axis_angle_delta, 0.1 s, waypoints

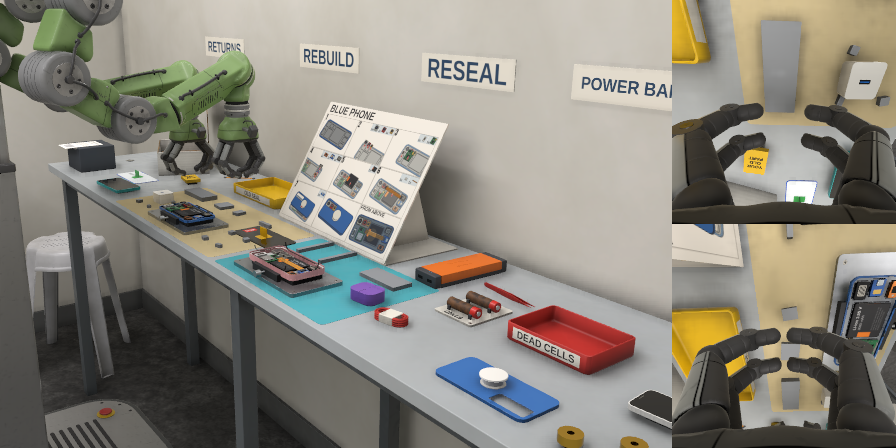R 443 -117 88, 0 0 -100, -100 1 0, 5, tips 18 -11 131, 18 11 131, -18 11 130, -18 -11 131. L 428 130 53, 0 -1 -100, -100 0 0, 40, tips 18 28 131, 18 -28 131, -18 -28 131, -18 28 131. Base. Camera -382 -1667 485, 56 78 -28, 81 -58 0

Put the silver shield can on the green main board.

right position: -0.1 -0.2 0.0; rotation: 0.98 0.21 0.01 0.4; thumb: 0.0 0.0 0.0; index: 0.0 -0.1 0.0; middle: 0.0 0.0 0.0; ring: 0.0 0.0 0.0
left position: -0.1 -0.1 0.1; rotation: 0.76 -0.06 -0.65 0.6; thumb: 0.0 0.0 0.0; index: 0.0 0.0 0.0; middle: 0.0 0.1 0.0; ring: 0.0 0.0 0.0
base: 1.2 2.4 0.0
